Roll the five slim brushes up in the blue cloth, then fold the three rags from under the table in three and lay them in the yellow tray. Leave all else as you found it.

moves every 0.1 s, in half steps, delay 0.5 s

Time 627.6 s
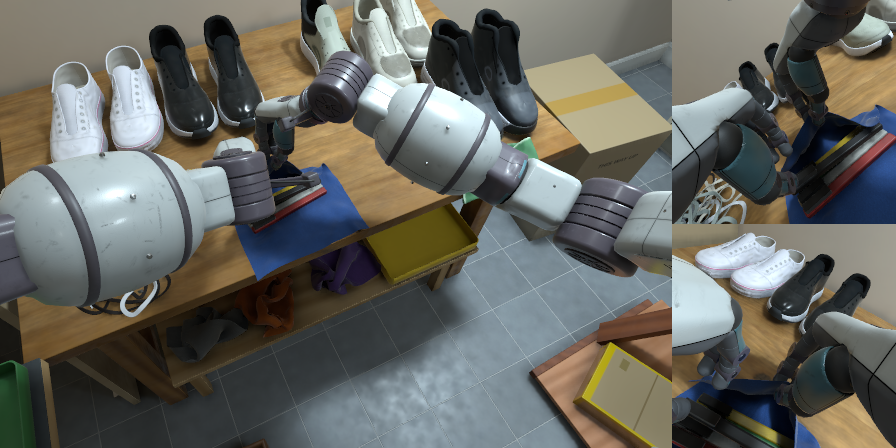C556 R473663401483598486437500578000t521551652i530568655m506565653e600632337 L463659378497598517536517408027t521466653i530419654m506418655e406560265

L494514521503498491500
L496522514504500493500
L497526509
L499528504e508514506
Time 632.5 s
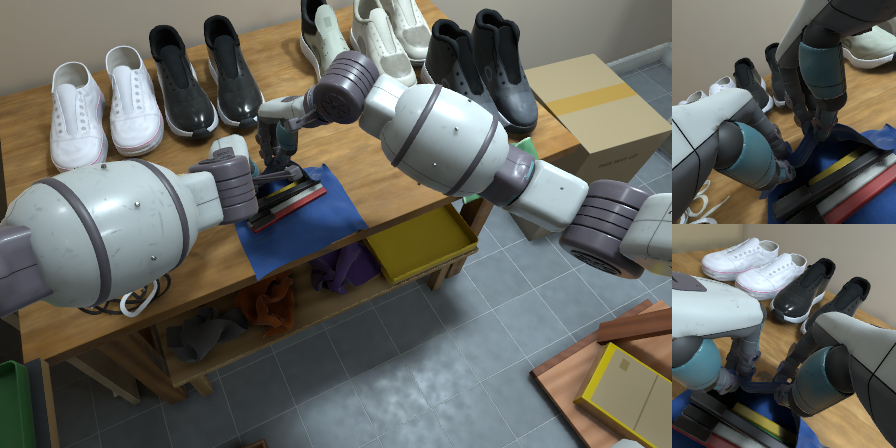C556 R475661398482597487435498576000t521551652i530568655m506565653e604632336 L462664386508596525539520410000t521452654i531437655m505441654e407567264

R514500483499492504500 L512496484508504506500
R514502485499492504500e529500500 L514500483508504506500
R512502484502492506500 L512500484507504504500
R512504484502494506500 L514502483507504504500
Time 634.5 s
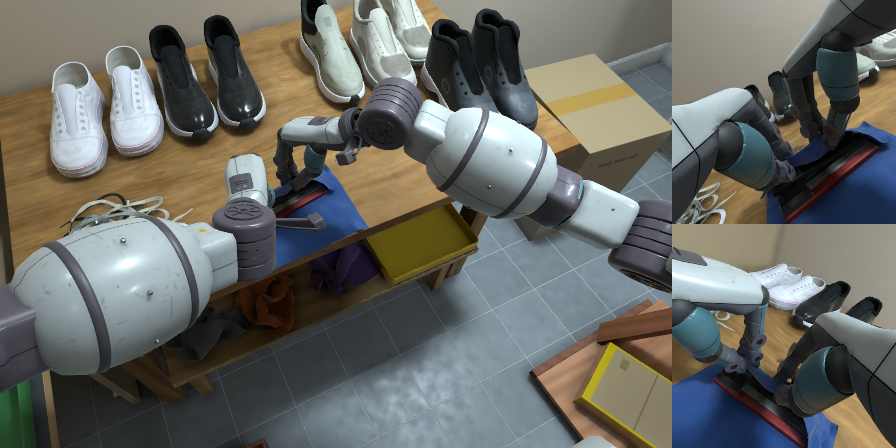C556 R484662386473596489424486563000t521551652i530568655m506565653e622636330 L468662376500591540531538413000t521452654i531437655m505441654e405574254

R505504494
hold
hold
hold
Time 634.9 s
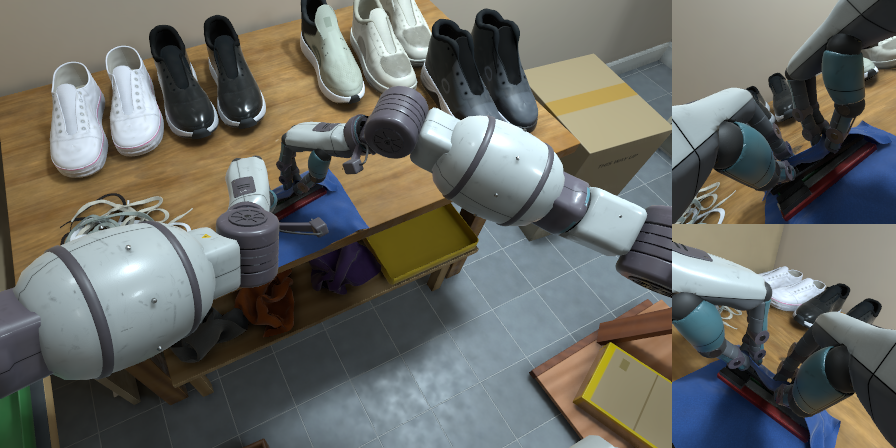C556 R485663384471595490424483563000t521551652i530568655m506565653e625637328 L469662375500591542531540414000t521452654i531437655m505441654e405574254

R502500499 L501500498m501503498
R503500497t501506498i499495498m500501500 L503500495t501489496i499506498m501498499
R505500494t501496500i499502499m500507501 L502500493t501500498i499491501m500489500
R505500494t501489501i500508500m500511502 L502500493t500508499i499488499m500485500
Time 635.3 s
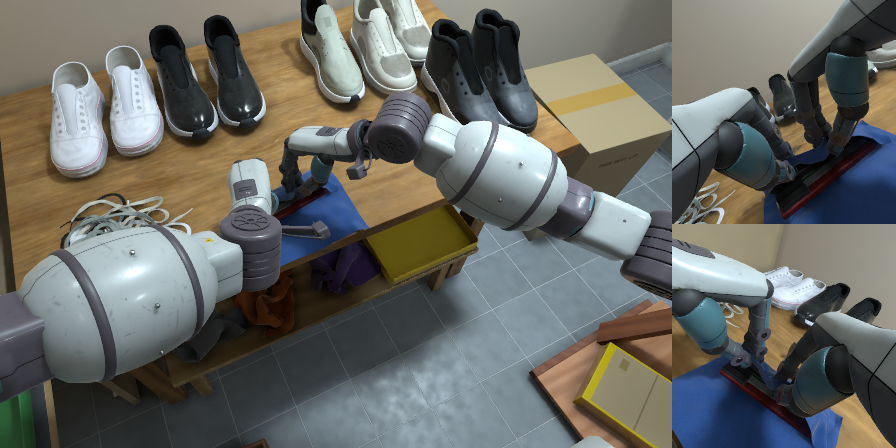C556 R486664384471595490424483563000t521551652i530568655m506565653e625638327 L469662375499590543531541414000t521452654i531437655m505441654e405575254

R503500495t501488501i500509500m500510501 L503500495t501510500m500485501
R503500495i500507501 L505500494i500489499m500492501
R504500493i500502500 L504500493i500494500
R508500491t500499500 L505500490t500501500i500498500
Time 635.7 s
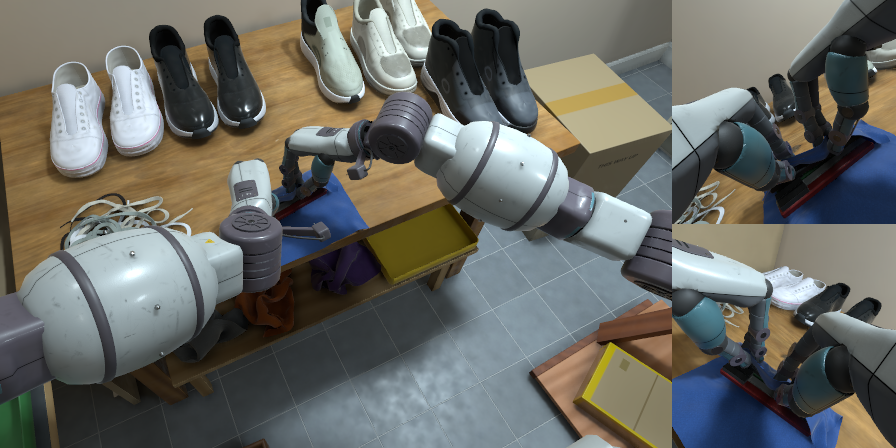C556 R486664383471595490424483562000t521551652i530569655m506566653e626638327 L469663374499591542531541414000t521451654i530436655m506439654e405575253

R509500489 L507500489
R511500486 L509498487
R510500484 L510498484
R512498484 L509500483
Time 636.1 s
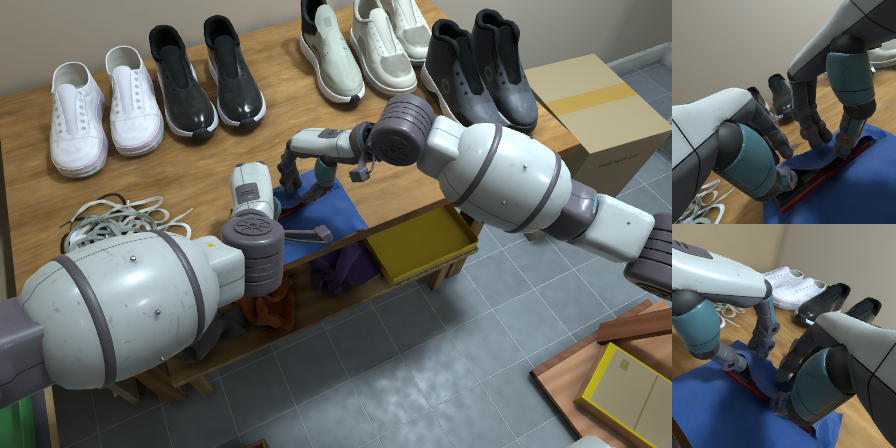C556 R487664382471595490424483562017t521539653i530577655m506577654e627638327 L470663373499591542531541414017t521461653i530423655m506423654e405575253

R512498484 L511500482e498498494
R511496482 L511496482e496496495
R512496484 L510494484e496496495
R511496486 L508498485
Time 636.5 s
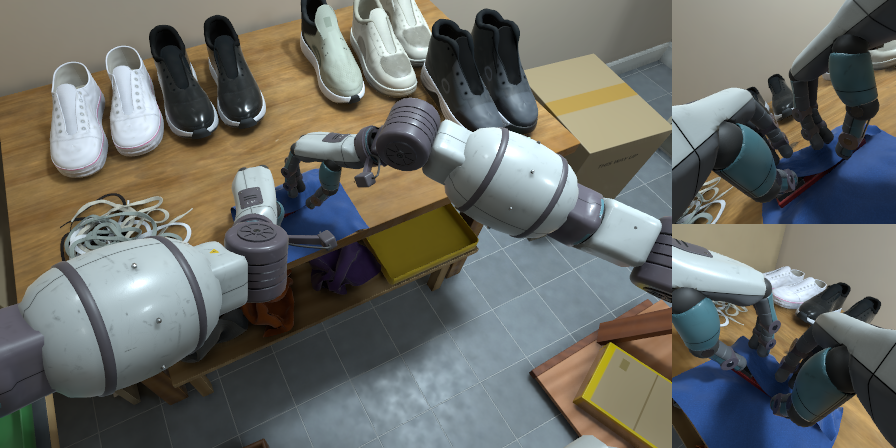C556 R489664379471595490424483563017t522539653i530577654m506577654e629639325 L472662370499590543531541414017t521461653i529423655m506423655e405576251

R507494494 L506496492
hold
hold
hold
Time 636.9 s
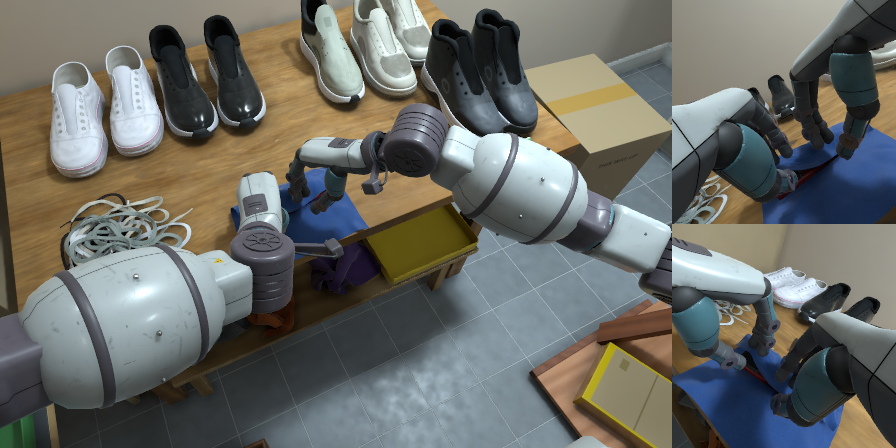C556 R491663376471595490424483562018t522539653i530577654m506577654e632639323 L474662366499590543531541414017t521461653i529423655m506423655e405575250

hold
hold
hold
Re505494509
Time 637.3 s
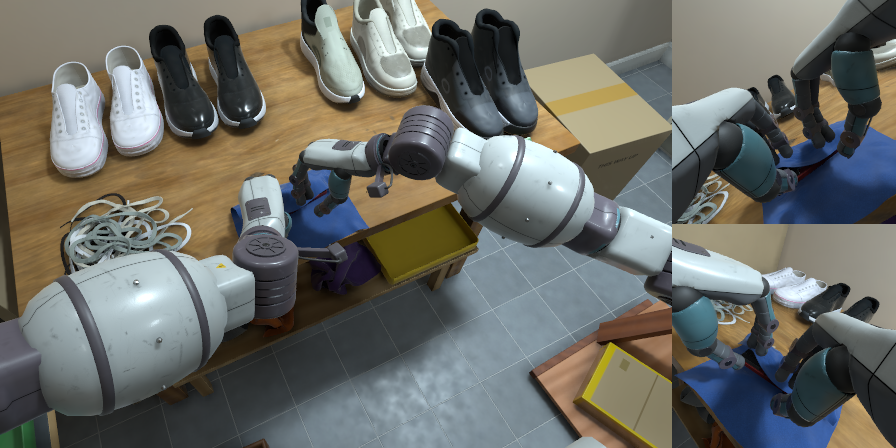C556 R492662374471595490424483562018t522539653i530577654m506577654e633639322 L475661365499590543531541414017t521461653i529423655m506423655e404576249

Re515480529
Re522466546
Re524460551
R500500500e521460550
Rt500499500i500501500m500501500e520460546 Lm500499500
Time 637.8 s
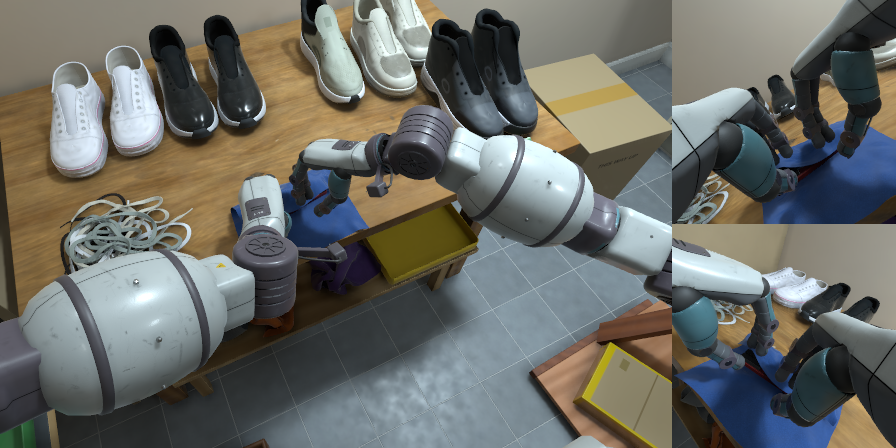C556 R492662374471595490424483562018t522539653i530577654m506577654e634639323 L475661365499591543531541414017t521461653i529423655m506423655e404576249

R505502496504502501500t500495500i500505500m500505500e520476523 L500502494t500504500i500496500m500496500
R515502494509506502500t500492500i500508500m500508500 L502504487501502502500t500508500i500493500m500492500
R526508484513512500500t500490500i500510500m500510500 L506510477499504504500t500510500i500490500m500490500
R532506480519516501500t500489500i500511500m500511500 L508510471500504508500t500511500i500489500m500489500
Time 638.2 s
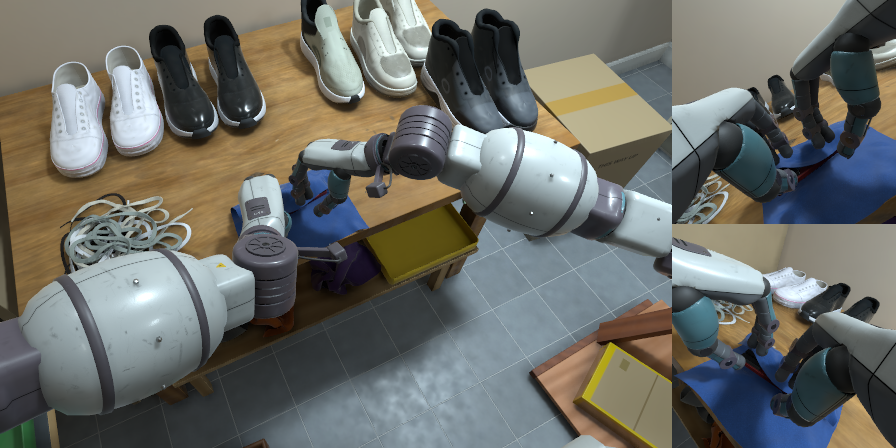C556 R492663374471595491424483563018t522539653i530577654m506577654e638631333 L475661365499590543531541414017t521461653i529423655m506423655e404576249

R535508477521518502500t500489500i500511500m500511500 L509512466500504508500t500511500i500489500m500489500
R535508479523518501500t500488500i500511500m500511500 L509514466502504508500t500512500i500489500m500489500e500506487
R535510479523518501500t500489500i500511500m500510500 L507514467502504508500t500512500i500489500m500489500e499504490
R535510479523518501500i500507500 L507516469500504508500
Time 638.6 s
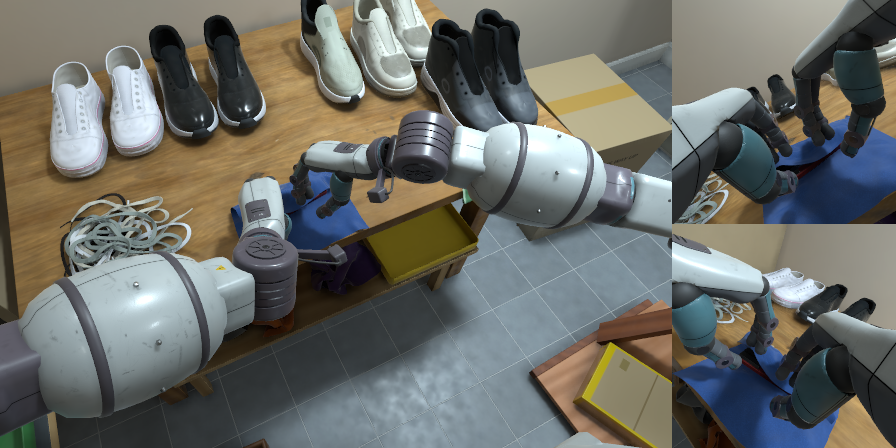C556 R494663374470595494425481564026t521535653i530581654m506582654e641629335 L475662364499591542530541414025t521464653i530420655m506419655e404576248

R536514481523520501500 L507518469500502508500
R530512483523520501500 L507518473505502509500
R525520484522516504500 L506524477511502509500
R519524486524510510500e516518422 L504528484519502507500
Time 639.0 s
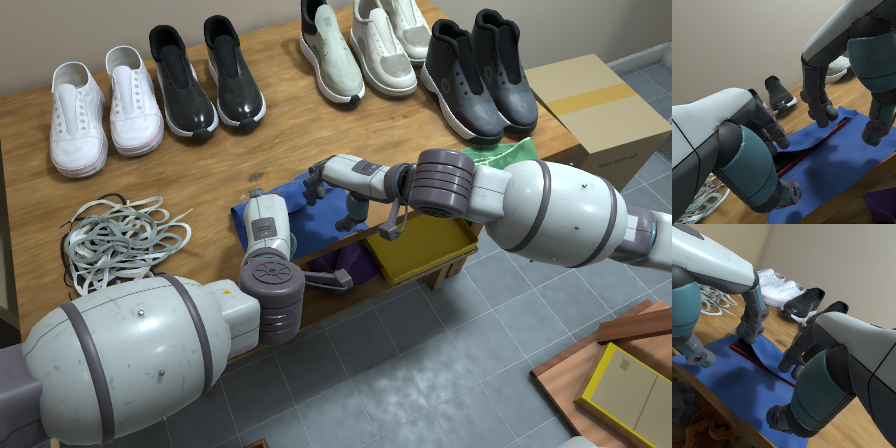C556 R501665370470595511434471569053t521521653i530595654m506595654e647636321 L476664357495590543525543413052t521478653i530406655m506405655e404577245

R514528490525504513500e518514421 L503528489525500505500
R510530493524502516500e510516416 L502530491526500505500
R507534494522500518500e500520408 L502530493525500507500
R505532496524500518500e489522399 L501528496525500507500
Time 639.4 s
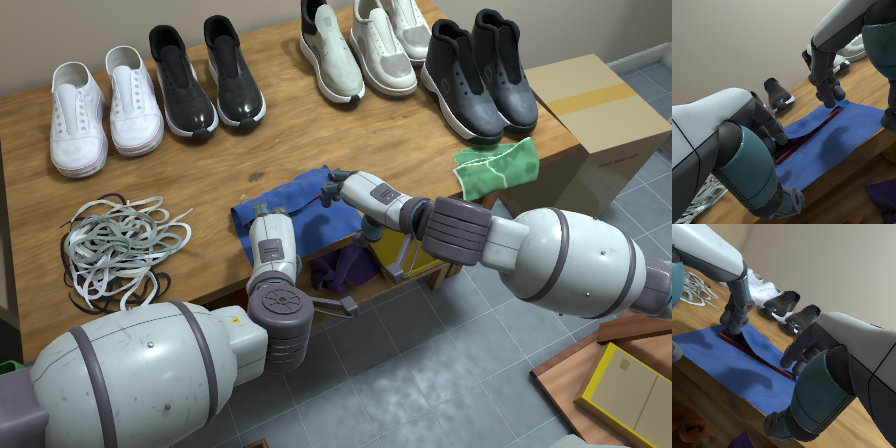C556 R509667367471590532445457571067t521514653i530602654m506602654e651644300 L478669350490588546520547414067t521486653i530398655m506398655e405582242

R503534497521500515500e476522399 L499528498523500506500
R501538498519500513500e466520406 L499532498518500503500
R500534500514500511500e470514436 L498530501513500502500
R499528502508500506500e483506470 L499524502509500502500
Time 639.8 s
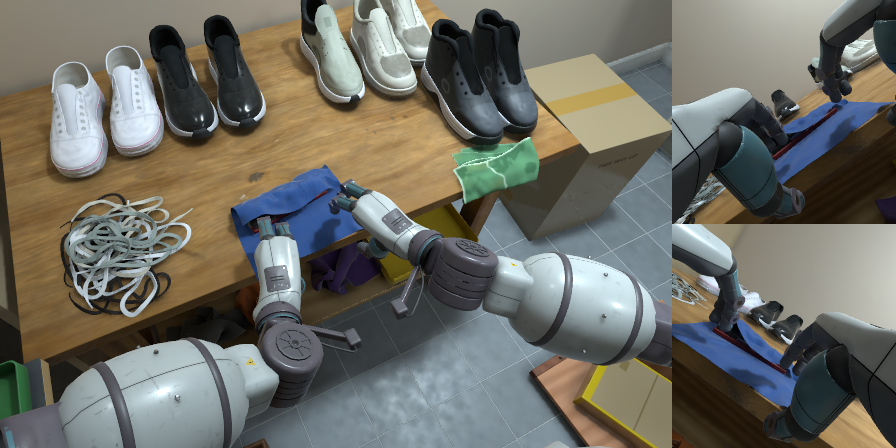C556 R511671365465582546451442566067t521514653i530602654m506602654e653646288 L478673348487580559518560422068t521486653i530398655m506398655e407588239

R499516504e488504487 L499516504504500501500
R501512502e489504483 L499508502
R499510498e490504482 L500508500
R499506498e493502492 L498506501
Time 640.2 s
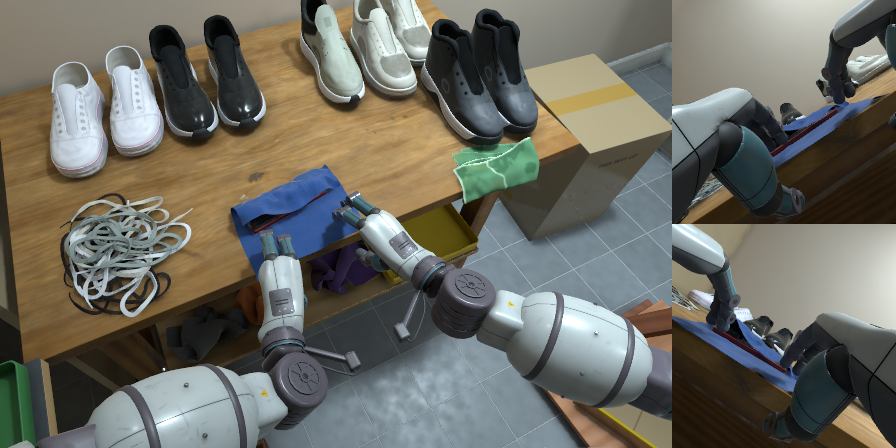C556 R511678365457569558458428555067t521514653i530602654m506602654e649650269 L478679348484569571515572433068t521486653i530398655m506398655e411596239

Re498500499
L500504500
R501502502
hold
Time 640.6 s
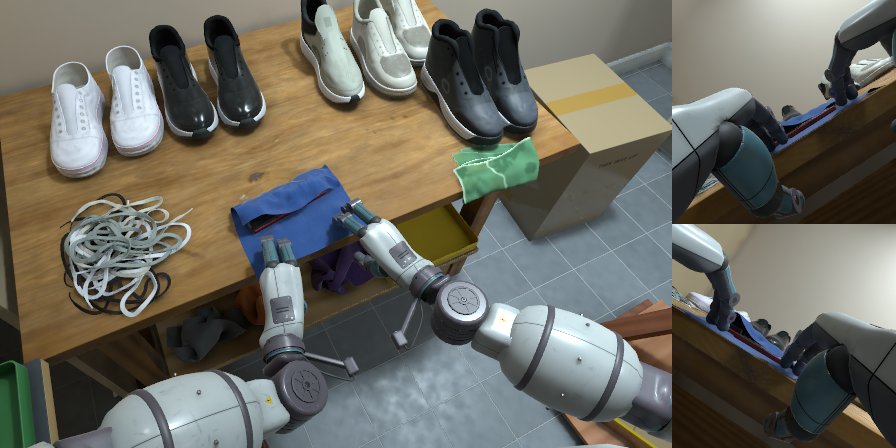C556 R511682366455566560460425553067t521514653i530602654m506602654e646652263 L478683349484566574514575436068t521486653i530398655m506398655e414599240

hold
R500502500 Li500502500m501502500
R502502499 L501504498
R503502495 L503504495
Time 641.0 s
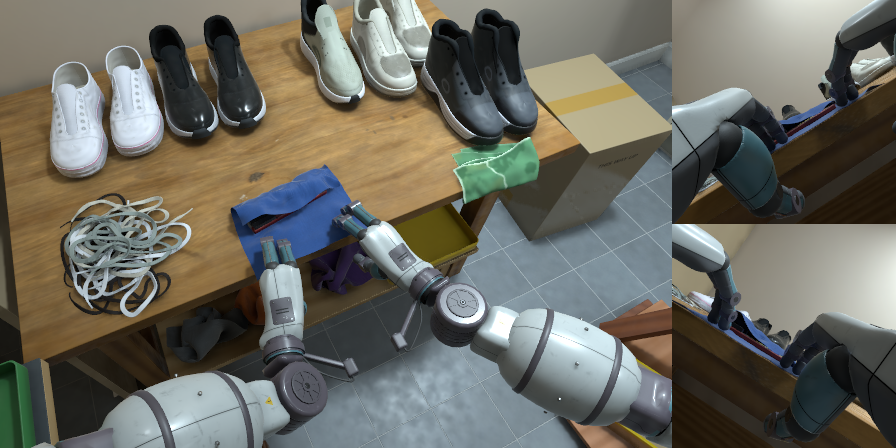C556 R511683366455566560460425553068t521514653i530603654m506603654e645652262 L477683349484566574514576436069t521486653i530397655m506397655e414599240

R504502493i500498500 L504504493i501503500
R503502491m500498500 L504504493m500503499
R504502493 L504502493
R503502491500500500500 L505502490m499504499
R505502490i499497500 L505504490i500504500
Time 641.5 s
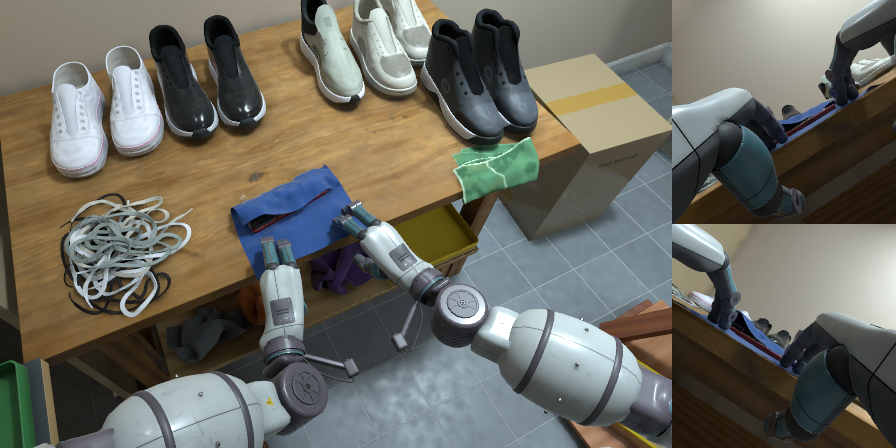C556 R511683365455566560460425553069t521514653i530603654m506603654e645652262 L478683348484565574514576436070t521487653i530397655m506396655e414600240

R505502490m501497500 L503504491i499504500
R505502490i500497501 L503504491m500503500
R503502491 L504504493e499498502
R503502491 L504504493
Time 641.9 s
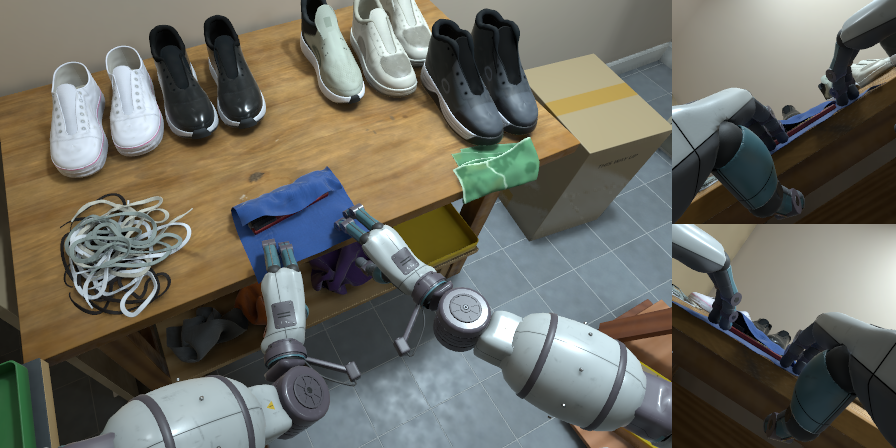C556 R512683363455566560460425553069t521514653i530603654m506603654e646651260 L478683347484566574514576436069t521487653i531397655m506397654e414600239

Ri500496500m500497500 Lm500504500
R501502498 Li500504500
Rm499497500 Li500505500
hold
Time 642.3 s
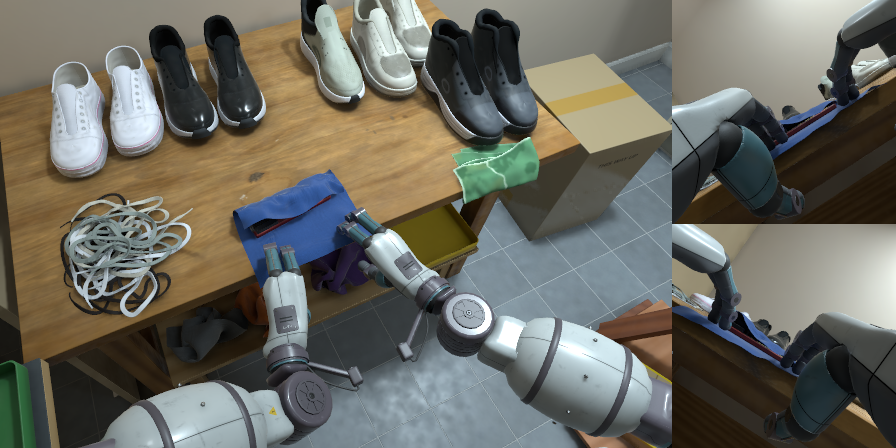C556 R513683361455566560460425552069t521514653i530603655m506603655e648651259 L479683345484565574514576436069t521487653i530397655m505397654e414600239

Ri500496499 Lm501504500
Rt500501500i500498499m500497500 L499504498t500499500i500503500
R499500502t500504500i500500499m500495500 L499500498t500496500i500501500m500505500
R499494504500500500500t500508500i500501500m500492500 L498496501500500500500t500492500i501500500m500501500
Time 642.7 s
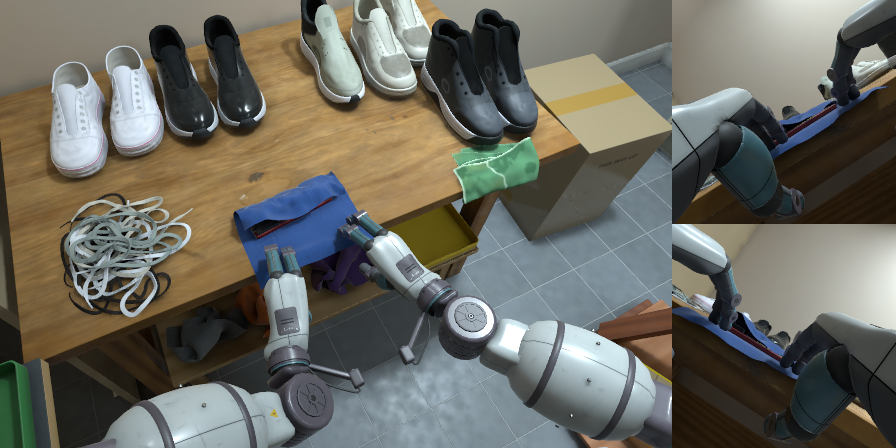C556 R514683360455566560461425552068t521514653i530603655m506602655e648651258 L479683345484565574514576436069t521487653i530397655m505397654e414600239

R499492504t500510500m500489499 L497494503t500490500i500499500
R497494505501500502500t500511500m500488499 L497494505t500489500i500499500m500499500
R497496505t500510500m500487499 L497494505t500490500
R499498504t500509500m500492500 L497496503t500491500
R499498504t500498500i500497500m500499500 L497496503501500502500t500502500i500502500m500502500
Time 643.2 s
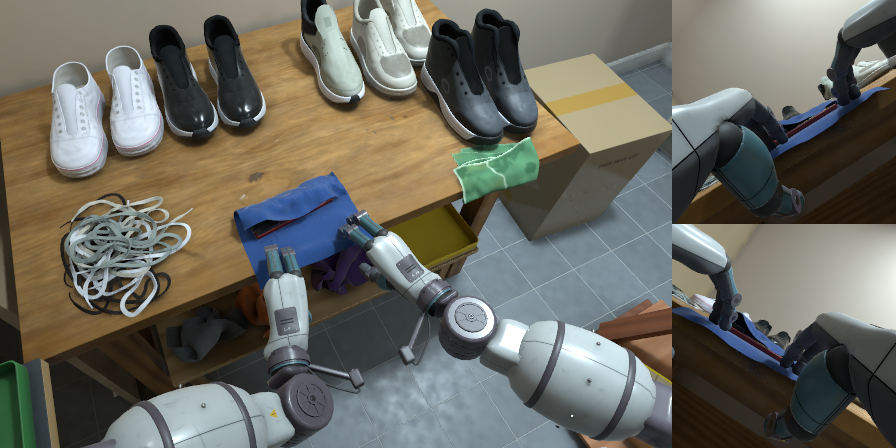C556 R514683360455566560460425552067t521515653i530602654m506602655e648651258 L479683345484565574514576436067t521486653i530398655m506398655e414600239

R499498504500502500500t500497500i500499500m500498499 L497496505502500501500t500503500i500501500m500501500
R500498506t499500500i500497500m500499499 L497496505t500499500i500504500m500504500
R500496506t500503500i500494500 L497496505t500497500i500506500m500506500
R499496504501500502500i500491500 L497496505i500509500m500509500
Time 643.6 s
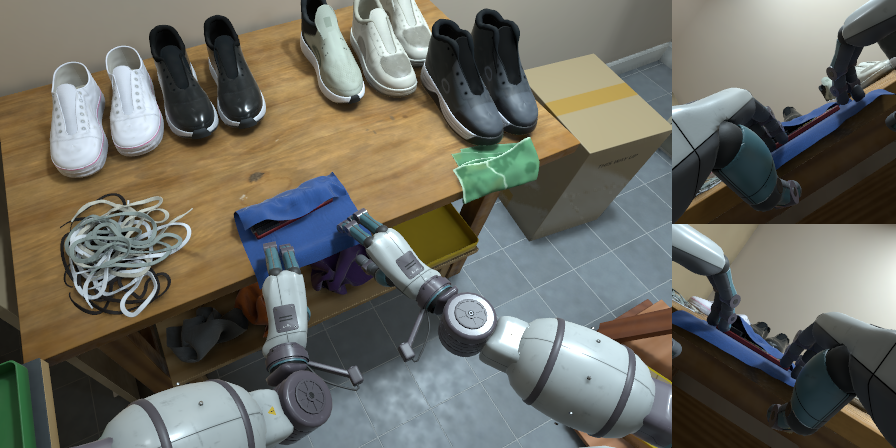C556 R513681362454565561461424552048t521528653i530603655m506591655e648651259 L479682346484565574514576436053t521472653i530397655m506398655e413599239

R499496502502500501500t500503500i500489500 L497496505502500499500t500497500i500510500m500511500
R499496504t500503500i500489500 L497494503i500511500m500511500
R499494504t500503500i500490500 L497494503t500497500i500510500m500505500
R499492504500502500500t500504499i500499500m500497500 L497492503500498500500i500505500m500505500
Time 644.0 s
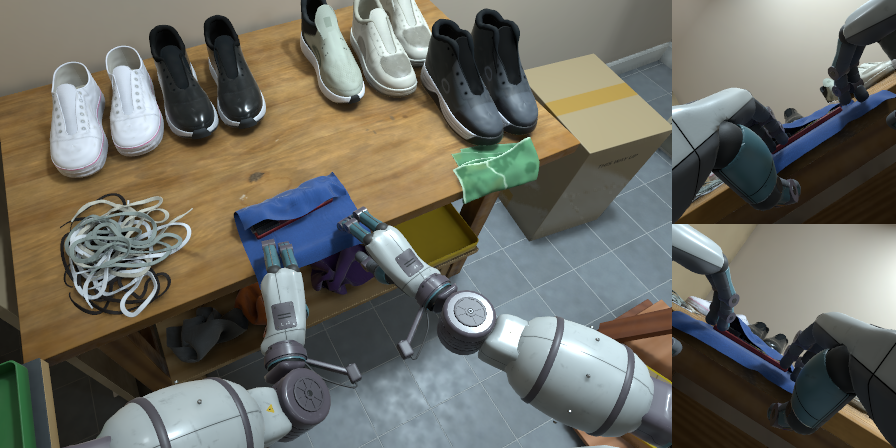C556 R513680363455565561462424552046t521528653i530601655m506589654e647651259 L478681347483564575514577437050t521472653i530400655m506401655e413599239

R499488502498506499500t500499500i500501500m500500501 L499486502498494501500m500502499
R498484501t500501500i500498500m500497500 L501482502498494501500t500493498i500504499m500504499e497494505
R498482499i500496500m500495500 L501482502t500499500i500502500m500501500e495492506
R500484500t500502499i500498499m500498499 L501484502t500497499i500503499m500501500e496492501
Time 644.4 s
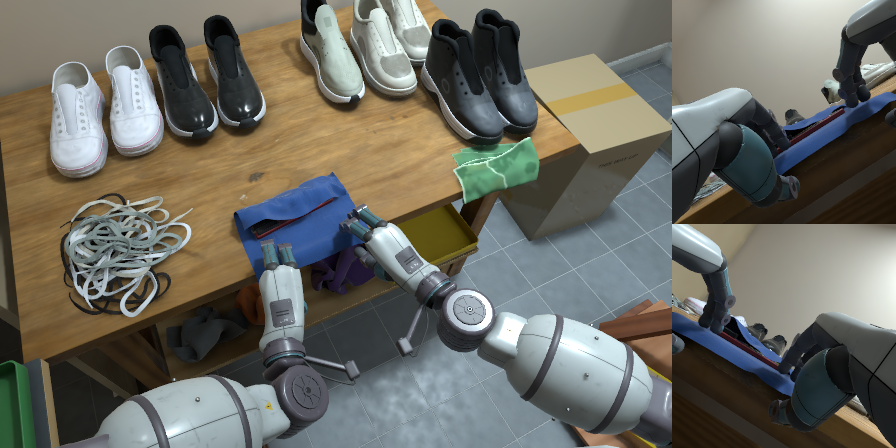C556 R513679364454564562462423551036t521532653i530587655m506589654e647651259 L477679347483564575514577438034t522468653i530413655m506414655e413598239

R501484502t500499500i500499500 L499484502t500503501i500499501m500499501e495492497
R499488502m500501500 L499488502i500499500
R499496502t500504500i500497500m500498500 L499496502
R499498502t501510498i500493498m500495499 Lm500501500
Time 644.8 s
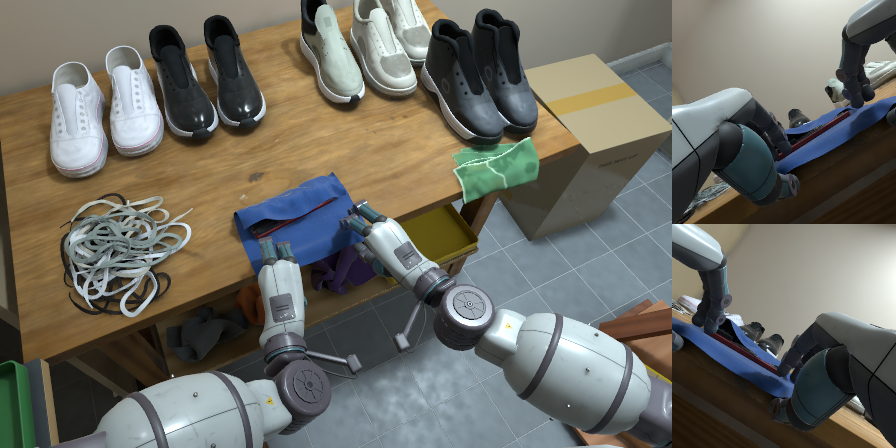C556 R513676364456564563463424553033t521533653i530586655m506588655e646651258 L477677348481564574516577438028t522466653i530417655m506417654e412598239

Rt501513497i500492498m500495499
Rt500496501i500502501m500499501
Rm500501501
hold
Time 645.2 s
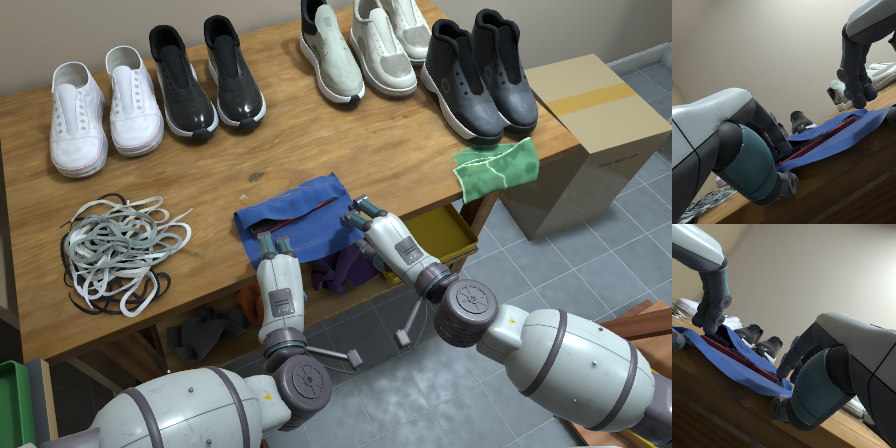C556 R512673364456565562463424553030t521533653i530583655m506585654e646651259 L477673348481564574516577438028t522466653i530418655m506417655e411596239

hold
hold
hold
hold
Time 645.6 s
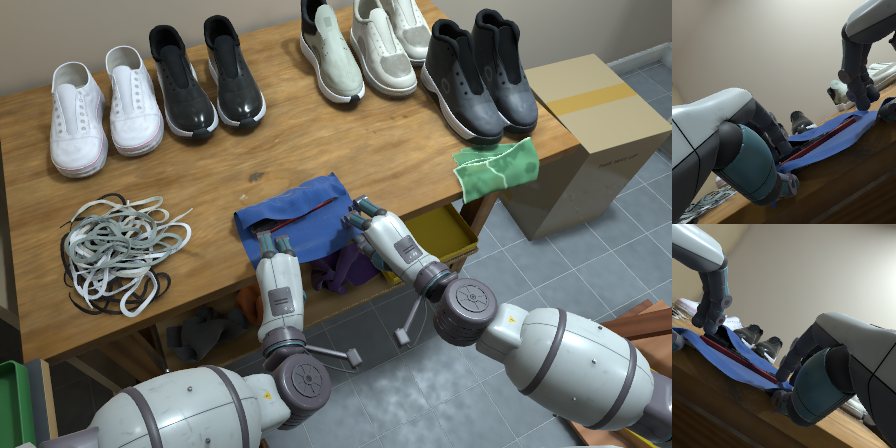C556 R512673365456564563463424553016t522543651i530577653m506581654e646651260 L477673349481564574516577438028t521466653i530418654m506418655e411596239

Rt500504500i500496500m500497500 L501500498t500496500i500502501m500503500
R502502499t500506500i500494500m500495500 L503502495t500494500i500504501m500506500
R501502498t500506500i500494500 Li500505500
R503502497t500505500i500494500m500495500 L501504496t500495500i500507500m500506500
R503502497t500505500i500494500m500495500 L501502496t500495500i500507500m500506500
R503504497t500505500i500494500m500495500 L501504496t500495500i500506500m500506500
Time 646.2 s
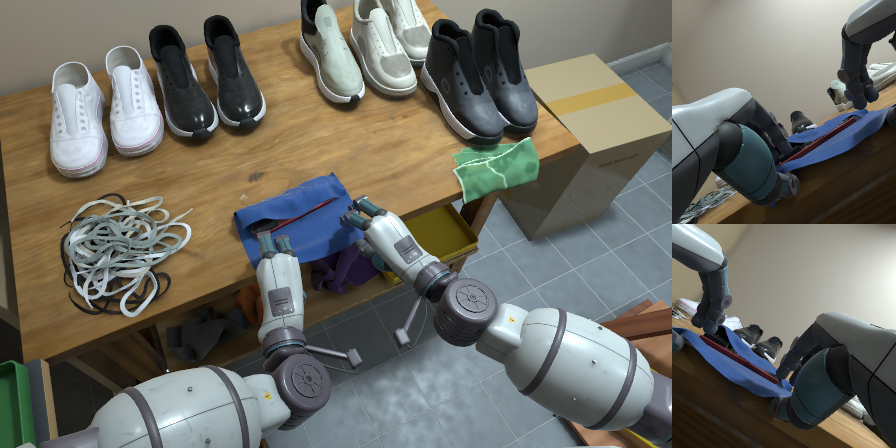C556 R512673365456564563463424553027t521534653i530582655m506582654e646651260 L477673349481564574516577438028t521466653i530418654m506418655e411596239

R501502496t500505500i500493500m500495500 L501502496t500495500i500507500m500506500
R501502496t500505500i500493500m500495500 L501502496t500495500i500507500m500506500
R501502498t500505500i500493499m500495500 L501502496t500495499i500508499m500506499
R503502497t499505500i500493499m500495500 Lt500494500i500508499m500506500
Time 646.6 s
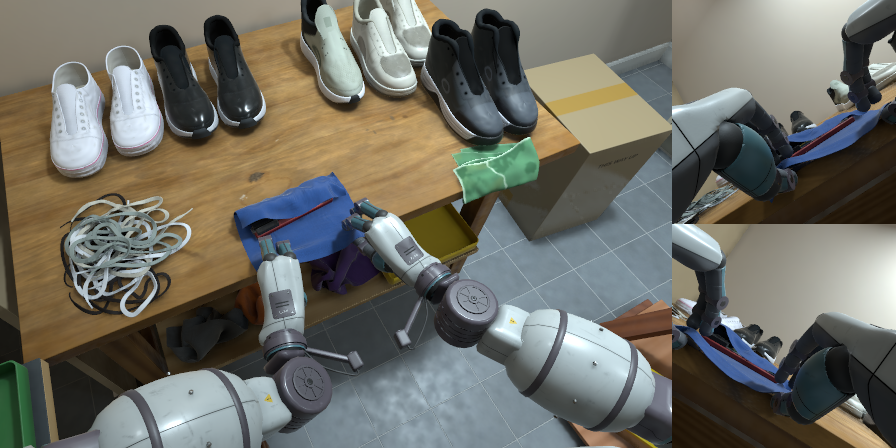C556 R513673364456564563463424553014t522541653i530574655m506576654e646651259 L477674348481564574516577438014t522460653i530424655m506425655e411596238

Rt500506500m500495500 L501500498i500506499m500506500
Rt500508499m500495500 Lt500494500
Rt500504499i500497499m500494500 Lt500495499m500501499
Rt501510497i500492497m500498499 Lt500489497i499509497m500503498
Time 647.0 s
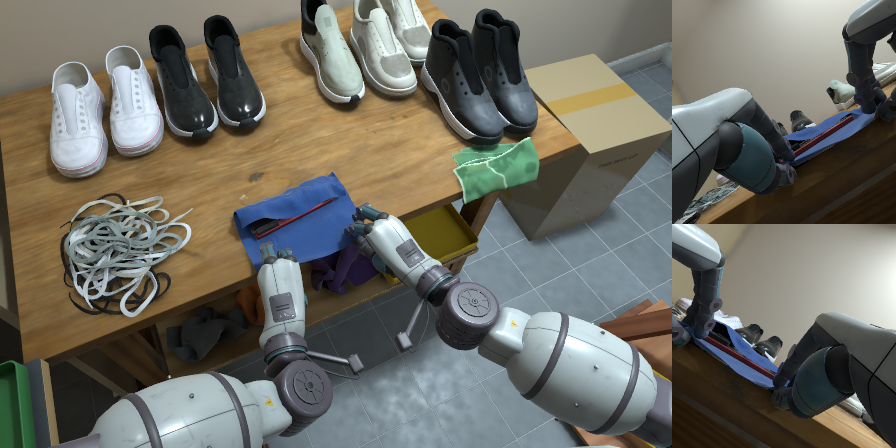C556 R513674363456564563463424553001t522547654i530566655m506570655e647651258 L477674347481564574516577438001t522454654i530432656m506433655e412597238

R499490504498500499500t501516495i499488496m500497498 L497490503495498497500t501484495i499512496m500505498
R496476507493498496500t502520493i499485495m501497497 L495480506490498495500t501481493i499514494m500506497
R493462512488496493500 L493468512486500494500i499514495e481462499
R491458517483494491500 L492464515481500491500e478456502
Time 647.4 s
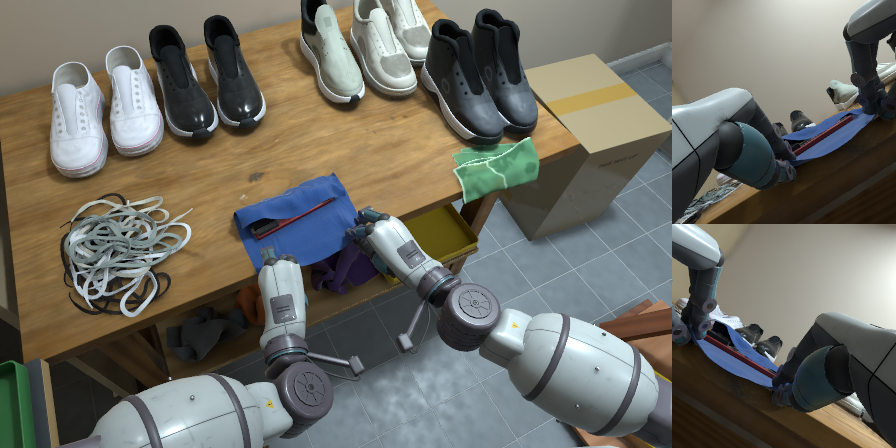C556 R514674363456564563463424553000t521548655i530566656m506564655e647651258 L477674346481564574516577438000t522453655i530435656m506438655e412597238

R488456522480492489500m500496498 L489462520478498490500e478454502
R487462525478492488500 L487468520476498488500e480458502
R483460528478492488500 L487466525478500488500e481456506
R481464529476492488500 L486472523478500488500e482456510
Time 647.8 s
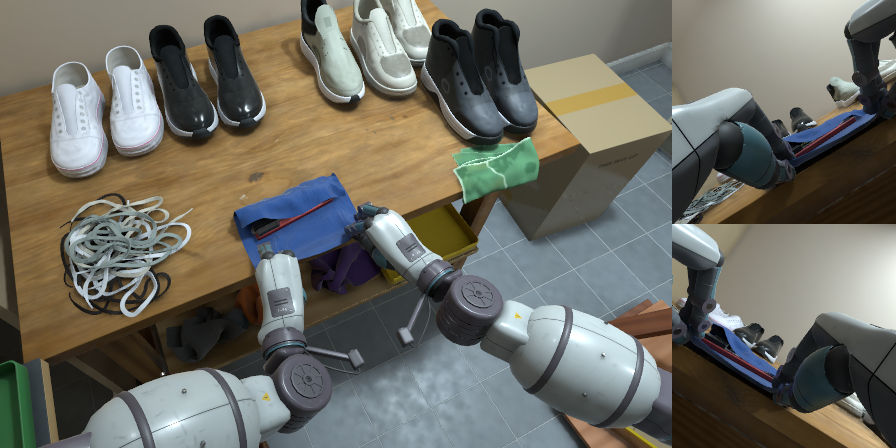C556 R513671364457567560461426555000t520549654i531564655m506563654e648651261 L477672347482568571518573434000t521451654i530435656m505440654e410595237

R479466534476492488500 L483474526478498488500e485456513
R477470536475492487500 L482476530478498488500e488458516
R478476538475492487500 L482480530478498488500e489460520
R478482538477492486500 L482484530478498488500e490460524
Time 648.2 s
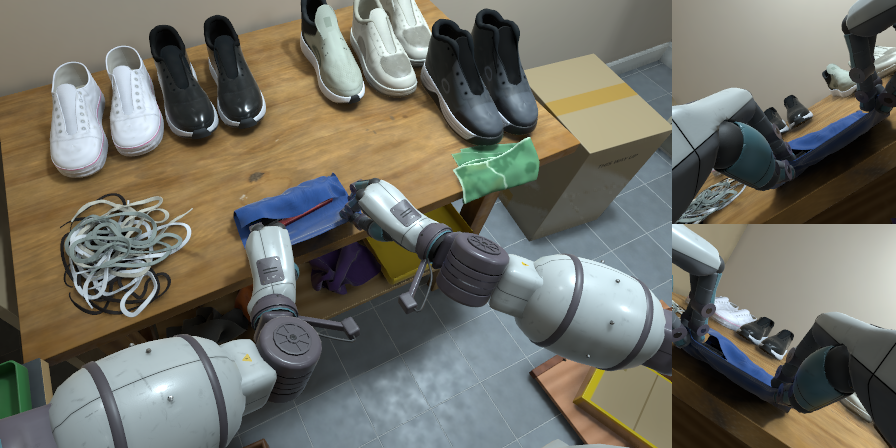C556 R510662369460580546452440564000t520550654i531564655m506564654e654645291 L475664351488581557524559423000t521451654i530436655m505440654e405584238

R476484538477494486500 L482486530478498488500e493460525
R474484539477494486500 L481486533480498487500e493460527
R473494542477494486500 L481492533480498487500
R473498542478494488500 L479498534478498488500
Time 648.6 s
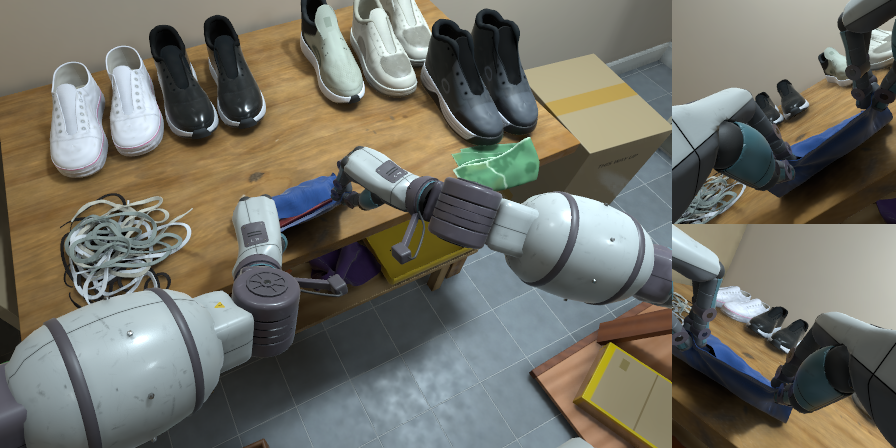C556 R506656374465588531445454569000t520550654i531564655m506564654e652640309 L472660356494589545529545416000t521451654i530436655m505440654e403577240

R477496534483496491500 L482496530483498491500
R486498523489498493500 L487498520489498493500
R493500511 L496500507494498495500
R497498503498500501500
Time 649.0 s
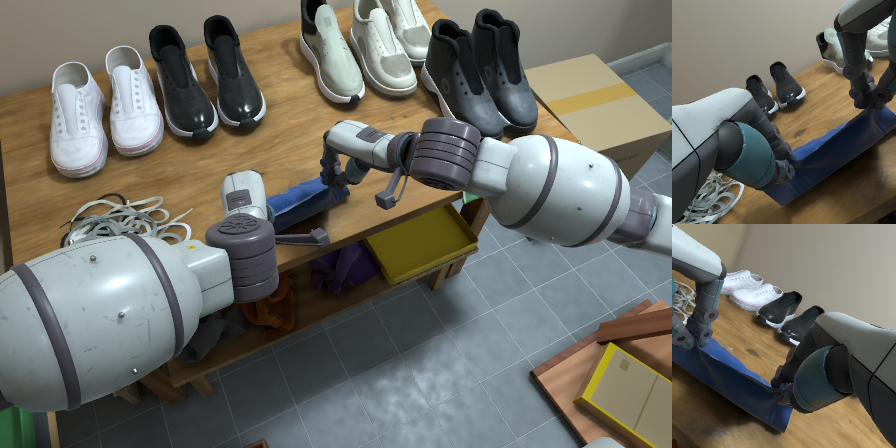C556 R502654382473595514437472573000t520550654i531564655m506564654e645633327 L469658362501595531534528410000t521451654i530436655m505440654e401569246

L500498500
R500500500500500500500
hold
R500500500
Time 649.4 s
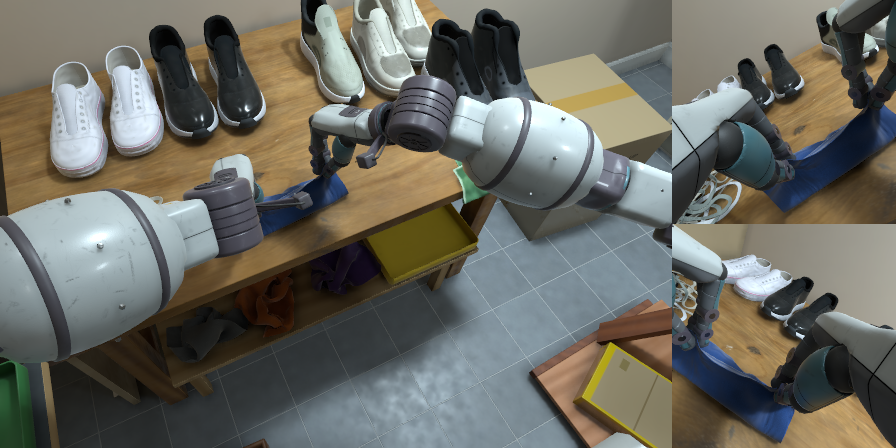C556 R498654388480598503434484574000t520550654i531564655m506564654e636628338 L466658367508598520536516408000t521451654i530436655m505440654e401563251

hold
hold
R494504508497500497500 L497502503496500499500
R485510521492500494500 L493504511491500497500
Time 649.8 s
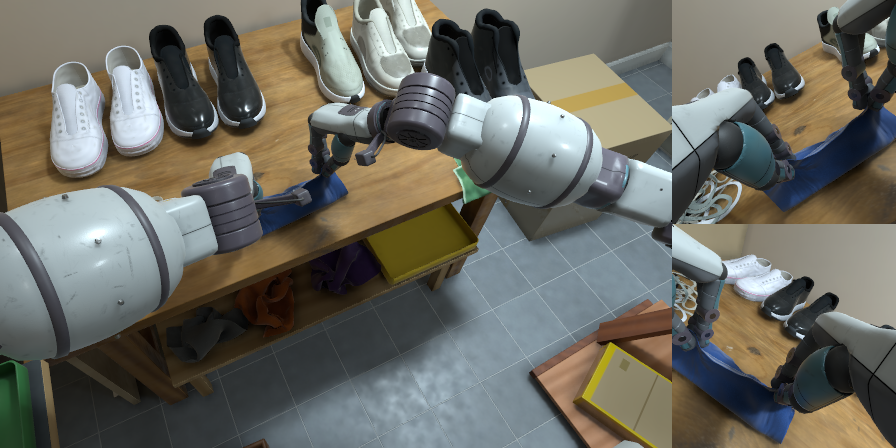C556 R498654388479598502434484574000t520550654i531564655m506564654e636628338 L466657367508598520537516408000t521451654i530436655m505440654e401563252

R479514529489500491500 L491506517488500495500
R481518529489500491500 L489508520486500496500e505476530
R482518524491500490500 L491506517486500496500e505476530
R487518520493500490500 L491502513488500495500e503480524
R489520518491500492500 L494506508488500495500e504486520
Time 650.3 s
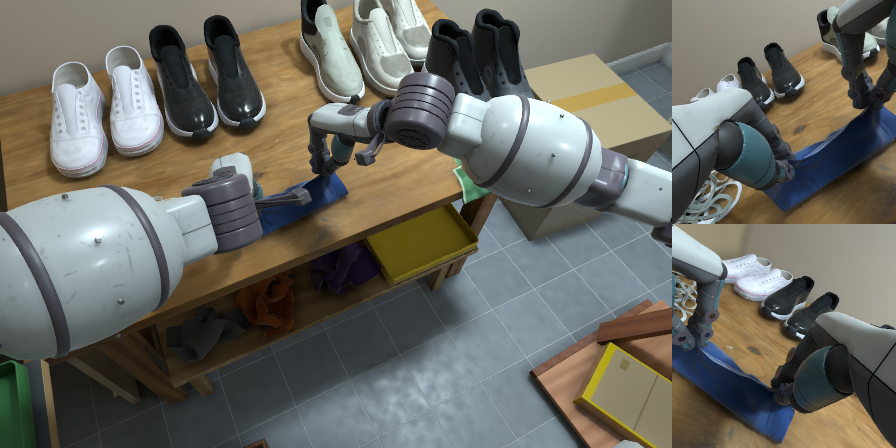C556 R498654389480598502434485574000t520550654i531564655m506564654e635628338 L466658367508598519537514408000t521451654i530436655m505440654e401563252

R486520517491500492500 L495504512490500495500e504486522
R488516516494500493500 L493502512491500497500
R493522511494500493500 L494508508491500497500
R493520511494500495500 L496502507493500498500
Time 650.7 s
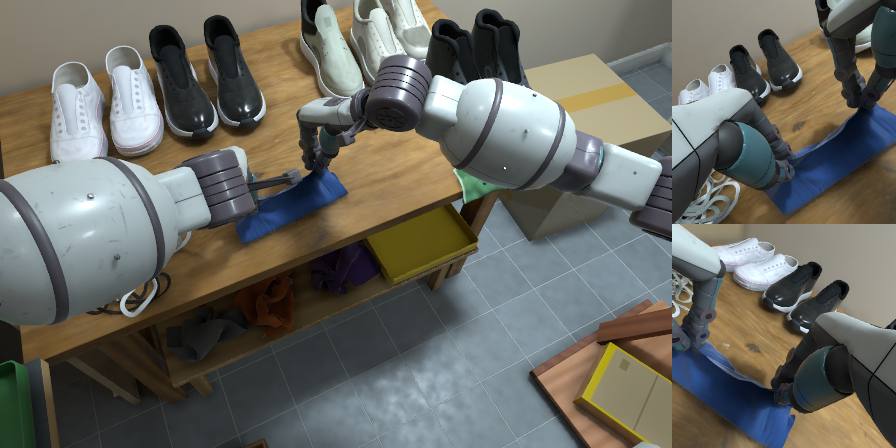C556 R494658395488599493433497575000t520550654i531564655m506564654e625625344 L463659371511599508537503407000t521451654i530436655m505440654e403558259

R493518511497500497500 L498500507495500497500
R495514506497500497500
L498502501498500499500
hold
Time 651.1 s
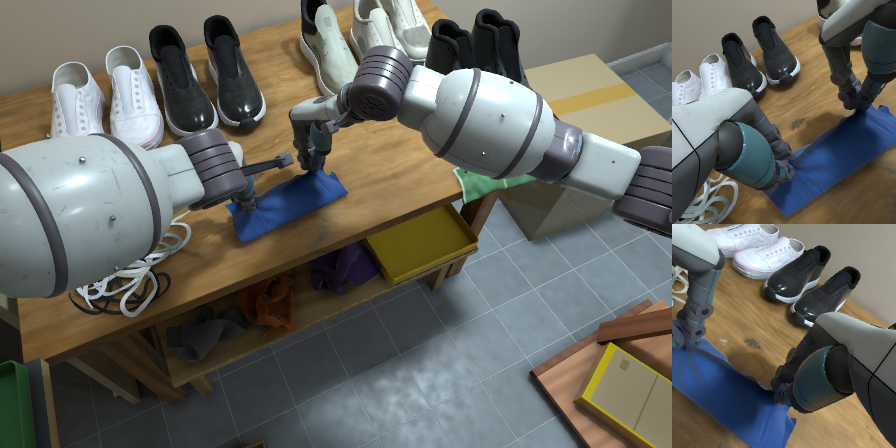C556 R492662397492599488433504574000t520550654i531564655m506564654e621624346 L463660372514599501537496407000t521451654i530436655m505440654e403556262

hold
hold
R499502502 L499500502
R497502505t503514495i498491496m500498498 L497500505t502486495i499510496m501502498
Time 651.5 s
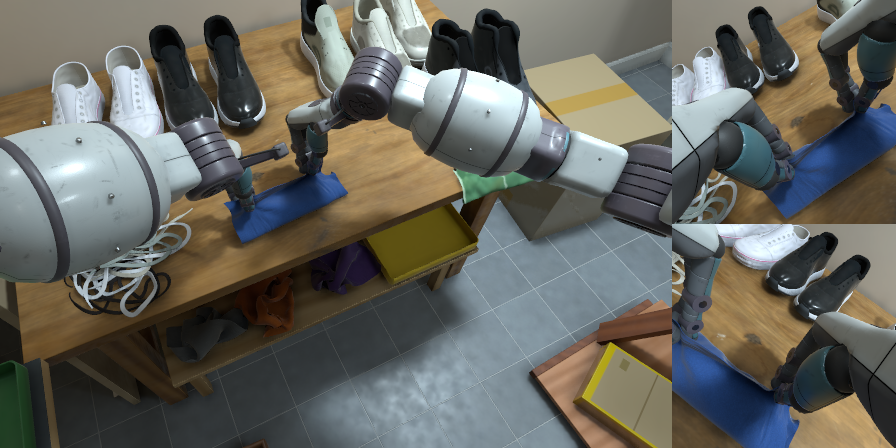C556 R490665399495599484434509574000t520550654i531564655m506564654e617624347 L462661374516599498537492407000t521451654i530436655m505440654e404555264

R495500506t502502498i498501499m500505500 L495500506t501497498i500500499m501493500
R495500506t502491499i499513500m500511500 L495500506t501507499i500488500m500486500
R497500505t502488500i499512499m500512500e500492506 L495500506t501509500i500487500m500485501
R498500507t502488500i500511499m500509500 L495500506t501509500i500486499
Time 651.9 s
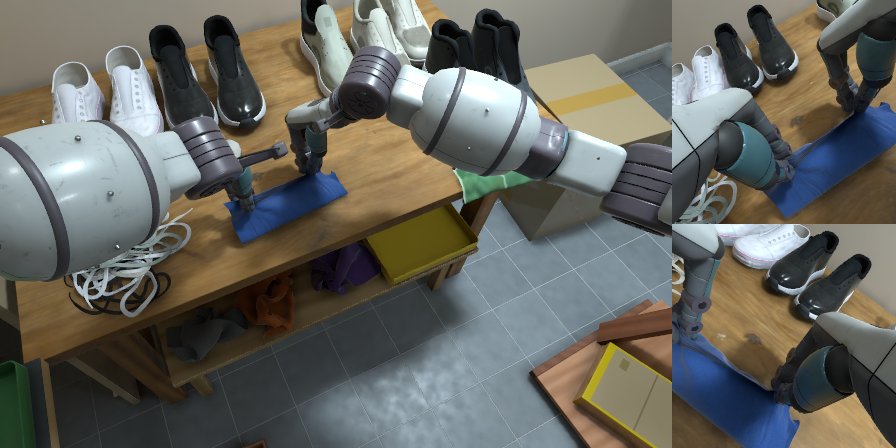C556 R490665399496599484434509574000t520550654i531564655m506564654e617623347 L462661374516599497537491407000t521451654i530436655m505440654e404555264

R497498509t500494501i500504500m500504501 L496500507t500505500i500494499
R494500508t500499500 L495502510m500499500
R491500511i500499500 L493500511i500501500
R492500515t500501500m500499500 L491500513
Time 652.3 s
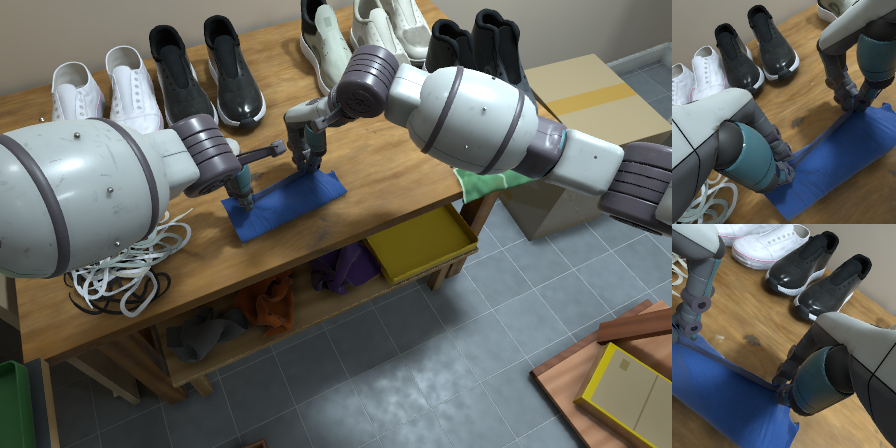C556 R490665400496599484434509574000t520549653i530568655m506569654e616623347 L461661375516599497537491407000t520453653i530435656m506433654e404555265

R490500516 L490504516
R490500516 L491506517
R489498518 L491504517
R489496518 L489504518e506496513
